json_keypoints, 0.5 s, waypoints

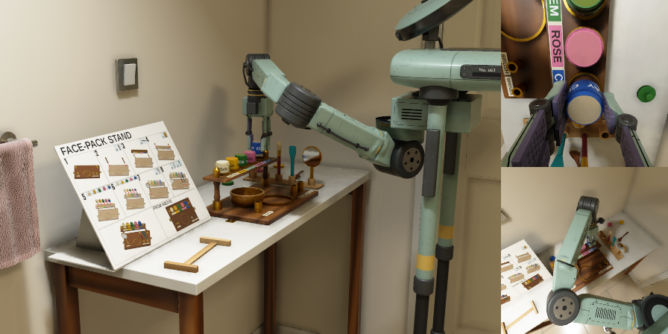R 667 -1 959, 0 0 -100, 100 -2 0, 38. Base. Camera -208 1742 1324, 45 -87 -22, -89 -46 0
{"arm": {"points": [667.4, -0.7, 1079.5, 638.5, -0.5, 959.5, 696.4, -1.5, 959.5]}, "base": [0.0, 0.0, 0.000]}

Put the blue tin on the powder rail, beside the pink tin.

{"arm": {"points": [667.7, -0.6, 1056.8, 630.6, 0.3, 937.0, 703.7, -1.1, 936.7]}, "base": [-0.1, 0.2, 0.000]}
